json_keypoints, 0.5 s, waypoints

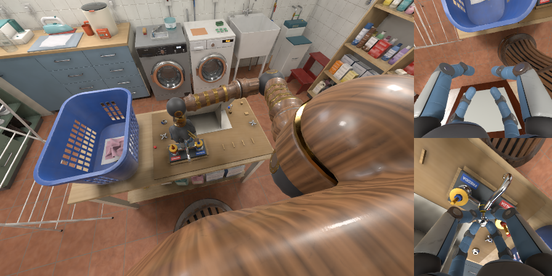R 517 -111 953, 0 0 -100, 45 89 0, 24, tips 0 -20 178, 20 0 178, 0 24 179, -24 0 178. L 385 479 1306, 0 0 -100, 34 -94 0, 60, tips 0 40 178, 40 0 178, 0 -40 179, -40 0 178. Base. Head -28 58. Camera 96 -30 1658, 46 -25 -85, -47 -88 0
{"right": {"points": [516.7, -111.0, 1072.9, 507.4, -130.7, 952.9, 527.0, -91.5, 952.9], "thumb": [0.0, -19.9, 178.3], "index": [19.9, 0.4, 178.2], "middle": [0.3, 23.6, 178.7], "ring": [-24.4, 0.0, 178.4]}, "left": {"points": [385.5, 480.0, 1426.1, 399.0, 441.9, 1306.3, 371.9, 517.1, 1306.0], "thumb": [0.0, 39.9, 178.5], "index": [39.7, 0.0, 178.4], "middle": [0.0, -39.5, 178.6], "ring": [-39.7, 0.0, 178.4]}, "base": [0.0, 0.0, 0.000], "head": [-0.489, 1.016]}

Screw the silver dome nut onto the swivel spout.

{"right": {"points": [517.9, -108.2, 1073.0, 503.7, -110.0, 953.0, 532.3, -106.9, 953.0], "thumb": [2.0, -7.8, 171.2], "index": [7.1, 3.0, 171.3], "middle": [-0.8, 2.4, 167.6], "ring": [-8.2, -0.2, 170.2]}, "left": {"points": [385.5, 480.2, 1426.2, 399.0, 442.1, 1306.4, 371.9, 517.3, 1306.1], "thumb": [0.0, 40.1, 178.5], "index": [40.1, 0.0, 178.5], "middle": [0.0, -40.1, 178.4], "ring": [-40.1, 0.0, 178.5]}, "base": [-0.1, -0.1, 0.000]}
